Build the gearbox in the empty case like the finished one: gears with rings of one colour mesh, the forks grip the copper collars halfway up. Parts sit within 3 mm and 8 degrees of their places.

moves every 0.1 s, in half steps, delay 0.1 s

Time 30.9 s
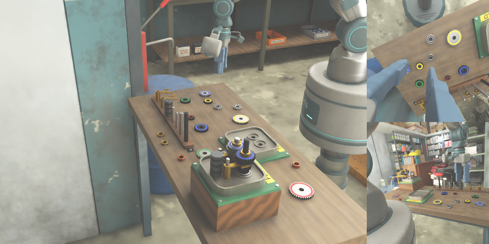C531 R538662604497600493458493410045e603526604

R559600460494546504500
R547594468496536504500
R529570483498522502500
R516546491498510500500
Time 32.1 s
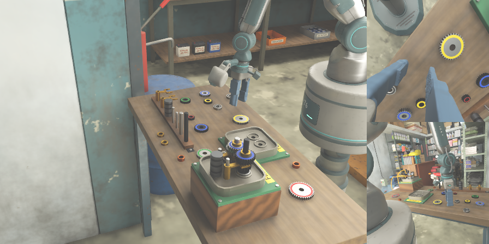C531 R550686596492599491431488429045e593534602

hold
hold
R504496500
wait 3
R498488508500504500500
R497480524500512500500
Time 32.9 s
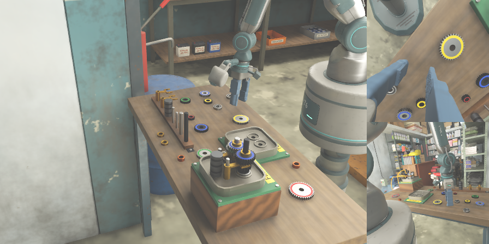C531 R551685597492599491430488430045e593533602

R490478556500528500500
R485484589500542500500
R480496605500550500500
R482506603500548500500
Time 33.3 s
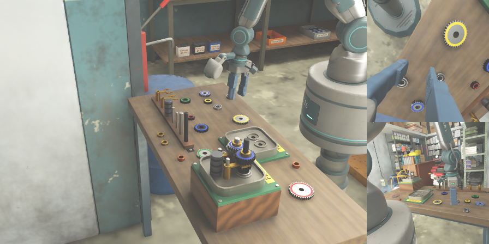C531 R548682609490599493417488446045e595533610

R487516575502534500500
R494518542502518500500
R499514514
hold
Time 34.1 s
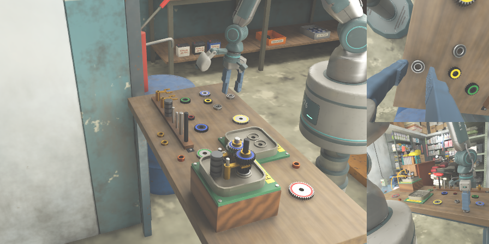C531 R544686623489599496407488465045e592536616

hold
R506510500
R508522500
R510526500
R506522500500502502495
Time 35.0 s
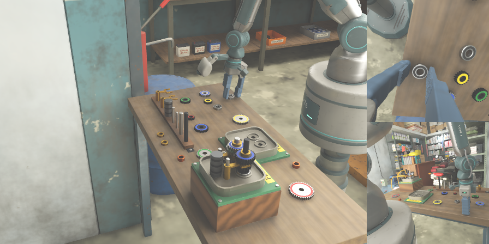C531 R546692623489599495407488465040e588540618

hold
R502498498500500500486
hold
hold
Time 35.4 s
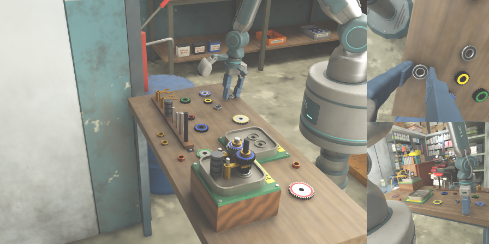C531 R546692623489599495407488465033e588540618

hold
hold
R502498500500500502490
hold
hold
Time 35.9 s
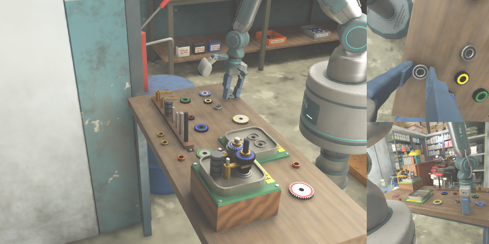C531 R546692624488599495407487465033e588540618

R504498498
R504490498
R502478498
R504456490
R505432474
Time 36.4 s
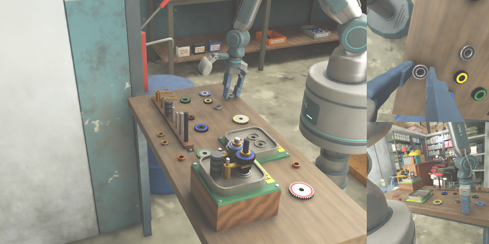C531 R546690623488599495407487465033e591537617

R508426442
R511446406
R516474379500500498500
R515490369
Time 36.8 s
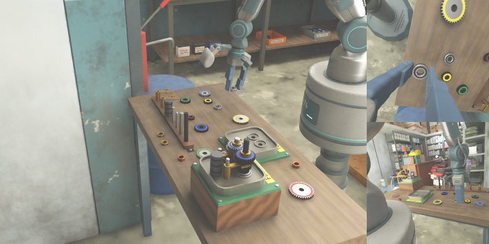C531 R548678610488599496407488465033e599529605

R515496367
R515498367
R517498367
R517498365
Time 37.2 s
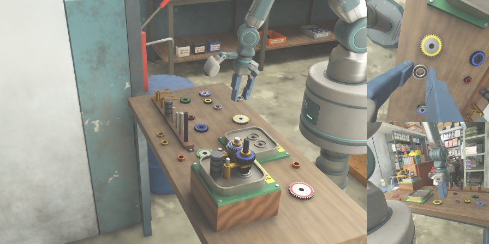C531 R551677584489599497407488465033e601528590

R515498365
R515498367
R515498367
R517498367
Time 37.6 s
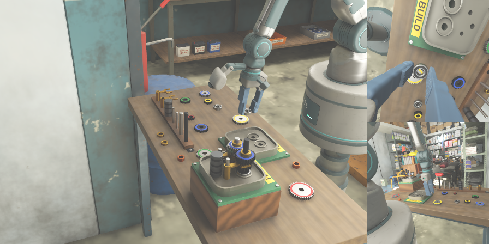C531 R555677557489599497407488465033e604529575

R515500373
R514502385
R513506409
R508510440496500500500
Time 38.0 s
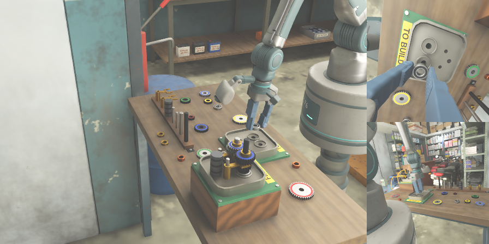C531 R558678532488599497407488465033e606533562

R505510472
R502504492
hold
hold
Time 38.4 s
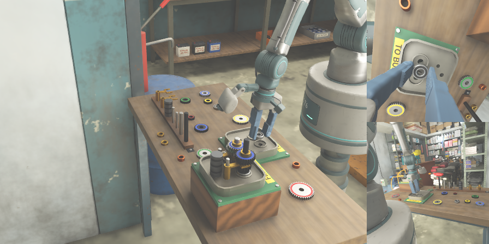C531 R559679527488599496407488465033e606534560

hold
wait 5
R500496504
hold
hold
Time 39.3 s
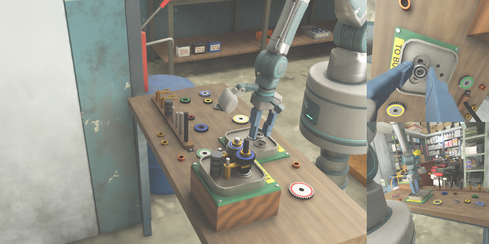C531 R559679527488599496407488465033e606534560

hold
R506502496
R510508492
R512512488500500502500
R512512490
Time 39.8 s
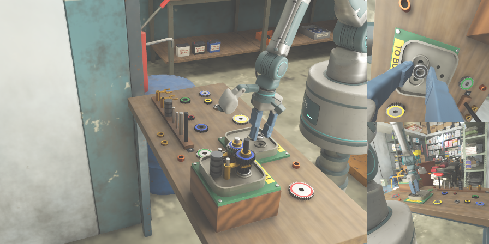C531 R560681525488599496407488465033e606535559

R508510494
R502508500
R500508502
R502508502
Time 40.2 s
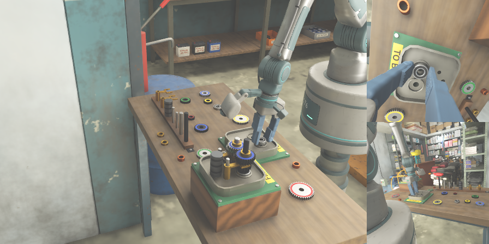C531 R560683524488599496407487465033e605537557

hold
hold
hold
R502500502500500500510
R502500502500500500506
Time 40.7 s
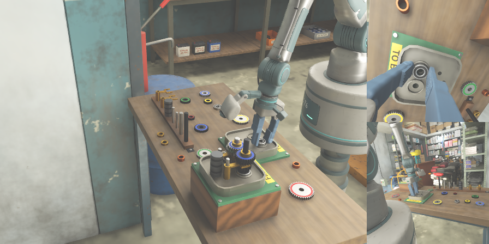C531 R560684524488599496407487465033e604537557

hold
R504498504
hold
hold
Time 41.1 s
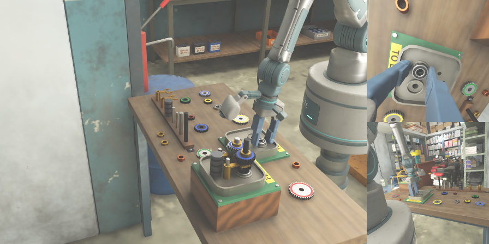C531 R560684524488599496407487465039e604537556

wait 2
R502496504
R500492502
R500482504504500494500
R504474504506500488500
R514478505505500482500
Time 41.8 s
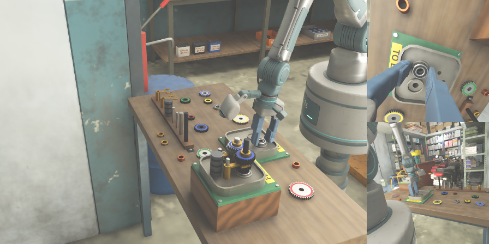C531 R560683524490599497407490465039e605536557

R524488507503500482485
R528498511
R526502511
R518508507500500500500
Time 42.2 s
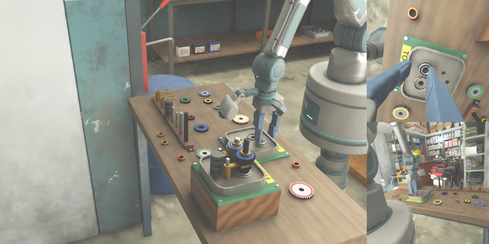C531 R565681526500600500406500465024e605536558

R508512504
R500516502
R500520502
R500524502
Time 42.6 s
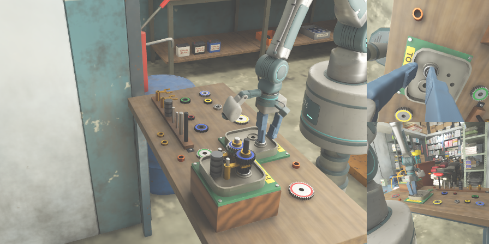C531 R566683526500600500406500465024e604537557

R500524502
R500528502
R500532502
hold
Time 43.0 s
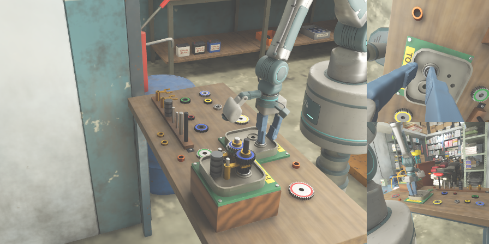C531 R566683526499600500406499465024e604537557

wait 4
R500518502
R498504504
R491484522
R480464547500500500521
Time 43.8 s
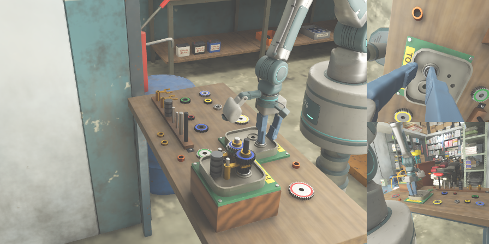C531 R566683526500600500406500465024e604537558

R467460581498500502500
R454474604498500506500
R446492618
R444498618500500506500
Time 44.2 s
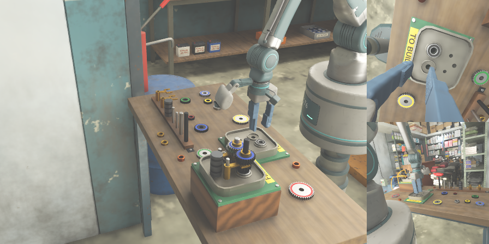C531 R558678543498600499406498465045e602532571

R444500618500500508500
R446498618498500508500
R446498620498500508500
R444500620500500508500
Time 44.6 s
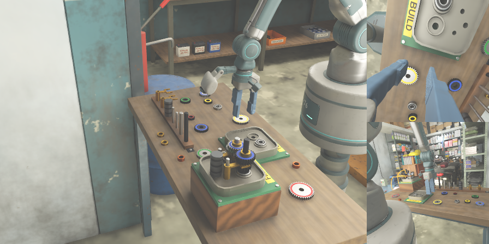C531 R546678566494600497407494465045e597532584

R444504618500500506500
R446508616500500506500
R452518606500500506500
R461528587
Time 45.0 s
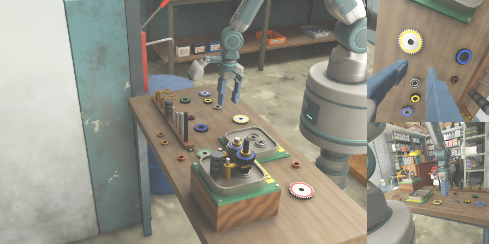C531 R534679589490599495407489465045e591536597

R476532555
R487528526502500502500
R496516506
hold
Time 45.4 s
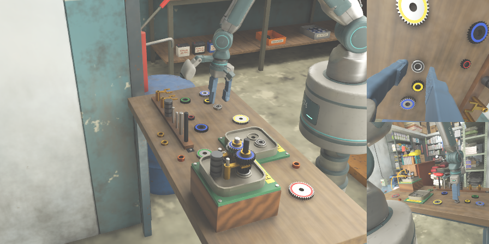C531 R529686599489599495407488465045e586540602

hold
R502496500
hold
hold
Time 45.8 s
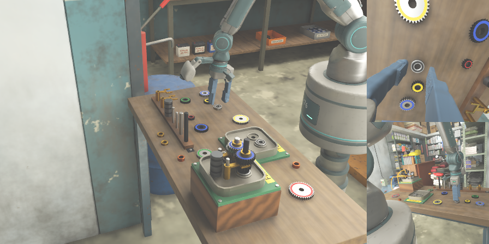C531 R529686599489599496407488465045e586540602

hold
hold
hold
R502498496
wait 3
R508510502
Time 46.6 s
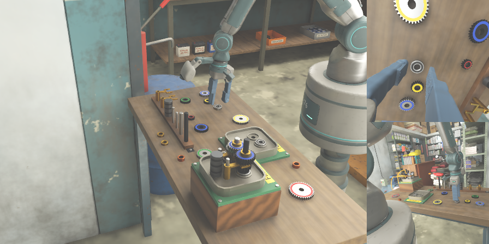C531 R529686599489599496407488465045e586540601

R512524502
R510528502
R508522500500500502495
R504514500
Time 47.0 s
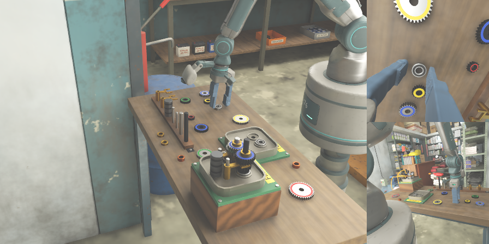C531 R530691599488599496407488465041e583543602

R504510500
R502504500
hold
hold
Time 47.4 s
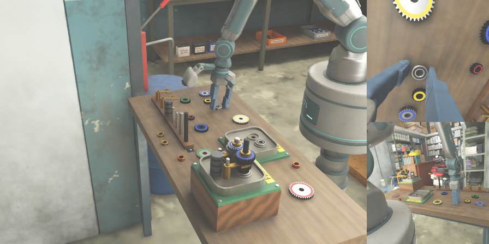C531 R531692599488599496407487465040e582544602

R502498500500500500486
hold
hold
hold
hold
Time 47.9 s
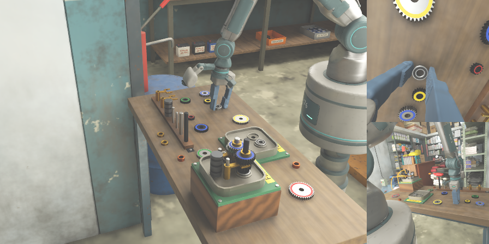C531 R531692599488599496407488465033e582544602

hold
R502498500500500500490
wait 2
R502486500
R502470498
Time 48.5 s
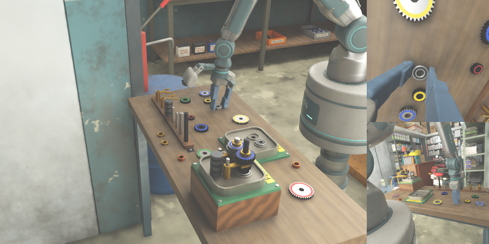C531 R531692599488599496407488465033e583543602

R506444488
R511428474
R524432441
R537452411
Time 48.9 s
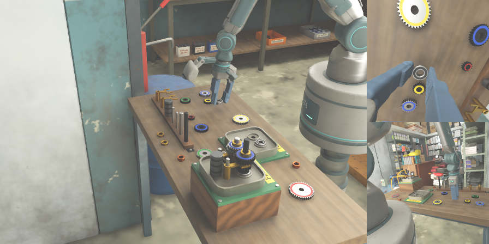C531 R533680594488599496407487465033e591535598

R542476388
R546490382
R546498382498500498500
R546498382
